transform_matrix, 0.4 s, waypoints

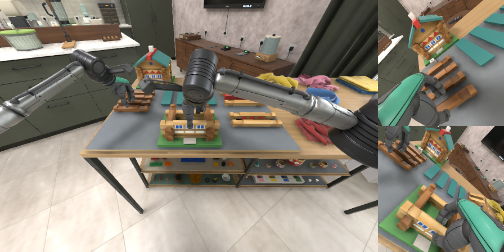R 521 -3 98, 0 0 -100, 100 2 0, 25, tips 15 27 124, 23 67 125, 6 67 126, -10 43 56, -22 41 51. L 696 274 65, -1 -1 -100, -100 0 1, 32, tips 14 -23 124, 24 -71 125, 7 -70 125, -10 -40 66, -22 -39 59. Base. Head 0 29. Camera 199 0 376, 73 0 -68, 0 -100 0
right matrix: -0.016 1.000 0.002 0.521 1.000 0.016 -0.003 -0.003 -0.003 0.002 -1.000 0.098; gripper: 0.025; thumb: 0.015 0.027 0.124; index: 0.023 0.067 0.125; middle: 0.006 0.067 0.126; ring: -0.010 0.043 0.056; little: -0.022 0.041 0.051
left matrix: -0.003 -1.000 -0.012 0.696 -1.000 0.003 -0.009 0.274 0.009 0.012 -1.000 0.065; gripper: 0.032; thumb: 0.014 -0.023 0.124; index: 0.024 -0.071 0.125; middle: 0.007 -0.070 0.125; ring: -0.010 -0.040 0.066; little: -0.022 -0.039 0.059
base: 0.000 0.000 0.000
head: -0.001 0.500

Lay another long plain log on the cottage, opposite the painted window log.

right matrix: -0.008 1.000 0.001 0.529 1.000 0.008 -0.003 -0.046 -0.003 0.001 -1.000 0.129; gripper: 0.032; thumb: 0.015 0.023 0.124; index: 0.023 0.071 0.125; middle: 0.006 0.071 0.126; ring: -0.010 0.040 0.062; little: -0.021 0.039 0.057
left little: -0.021 -0.039 0.059
head: -0.004 0.501
